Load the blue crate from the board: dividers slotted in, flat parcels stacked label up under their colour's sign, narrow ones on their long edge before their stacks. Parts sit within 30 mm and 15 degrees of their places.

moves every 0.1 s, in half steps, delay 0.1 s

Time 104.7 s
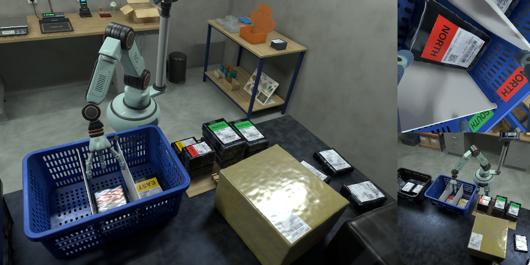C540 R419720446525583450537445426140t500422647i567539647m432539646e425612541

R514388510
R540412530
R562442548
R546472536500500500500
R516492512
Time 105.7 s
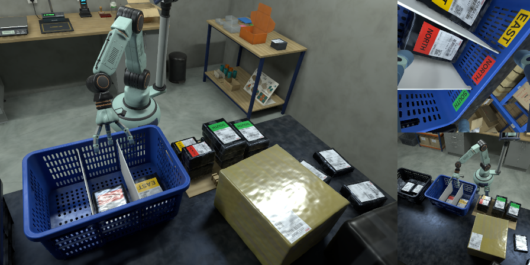C540 R429693454525583451537445426140t500422647i567539647m432539646e433602561

R584500564500494500500
R598498578498492500500t500510499i491495499m510494500
R598500576498492498500t500506499i492496499m508495499
R596502574500492498500t500504500i496498500m503498500
R596502574500492498500t500504500i496498500m503498500
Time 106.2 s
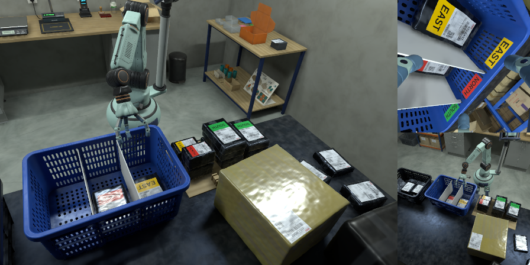C540 R449693469527583451541444428113t500435647i556532647m445532647e438598576

R598500576500492498500t500495500m502499500
R598500574500492498500t500495500i497498500m504498500
R596500572500492498500t500499500i499499500m501500500
R596500572500490498500t500504500i498499500m501499500
R596498574500490498500t500507500i501500500m499500500
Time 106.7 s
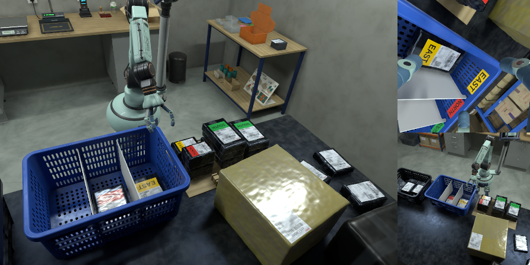C540 R478694493532582452545443432107t500434647i551530647m449530647e434597594

R600498576500492498500t500503500i499499500m501499500
R600498574500492498500t500503500i501501500m499500500
R600500574500492498500t500501500
R602502574500492498500
R602504572500490498500m500501500
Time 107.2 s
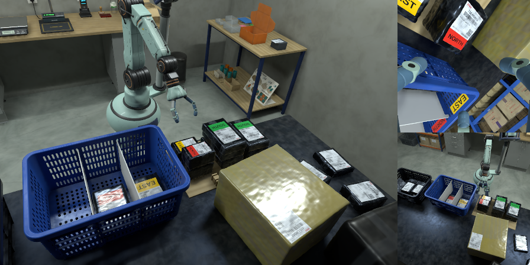C540 R501694512535582454549442435104t500440647i552530647m448529647e428597595

R602508572500490498500
R600512572500492498500
R602514572500492498500
R602516572500492498500
R600518570500492498500
